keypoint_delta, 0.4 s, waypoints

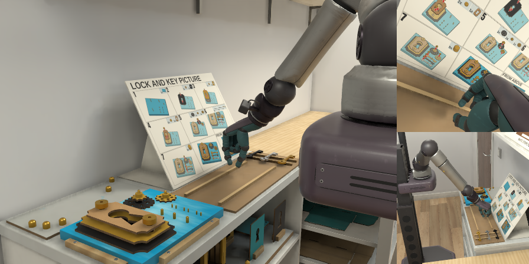R 100 304 997, -5 100 -2, -71 -2 70, 5, tips 15 33 124, 16 61 125, 7 44 73, -10 40 65, -21 39 59. Base. Camera 346, 0 22 98, 100 0 0

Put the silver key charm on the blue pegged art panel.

R612504637518501505505502503t500498500i500500500m500500501r500500500l500500500 B500500500
